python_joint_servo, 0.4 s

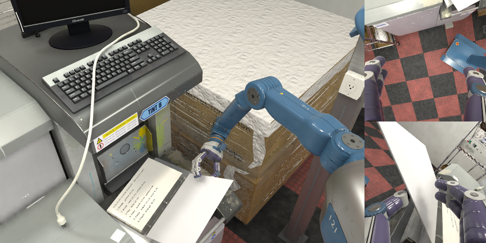R joints 98 61 69 48 -88 -105, 446 -422 886, 38 90 -23, 78 -17 60, 33, tips 0 -27 145, 12 24 146, -12 24 146. L joints 172 8 77 2 -84 26, 530 246 1358, 18 -17 -97, -87 -48 -7, 126, tips 0 75 145, 12 -74 147, -12 -74 147. Torso joints 764. Camera 540 389 1938, -1 -73 -69, -100 3 -1
right.servo_j([1.715, 1.061, 1.198, 0.831, -1.539, -1.838])
right.gripper.move(0.033)
right.move_thumb(0.000, -0.027, 0.145)
right.move_index(0.012, 0.024, 0.146)
right.move_middle(-0.012, 0.024, 0.146)
left.servo_j([2.999, 0.145, 1.339, 0.035, -1.465, 0.460])
left.gripper.move(0.126)
left.move_thumb(0.000, 0.075, 0.145)
left.move_index(0.012, -0.074, 0.147)
left.move_middle(-0.012, -0.074, 0.147)
torso.move(0.764)

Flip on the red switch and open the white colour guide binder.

right.servo_j([1.494, 0.951, 1.060, 0.963, -1.690, -2.172])
right.gripper.move(0.032)
right.move_thumb(0.000, -0.025, 0.145)
left.servo_j([2.998, 0.145, 1.338, 0.035, -1.466, 0.460])
